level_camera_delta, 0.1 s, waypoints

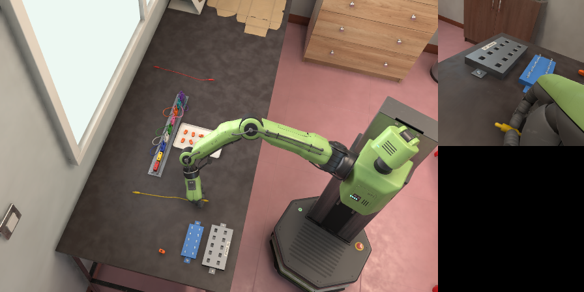R 57 1662 771, 34 94 -4, -10 -1 -100, 0, tips 18 38 105, 19 56 107, 7 45 63, -11 42 56. Base. Camera 1669, 6 84 53, 100 -7 0

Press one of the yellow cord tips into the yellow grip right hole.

R470410480466496516500t501504498i501495497m500500500r500500500 B499500500
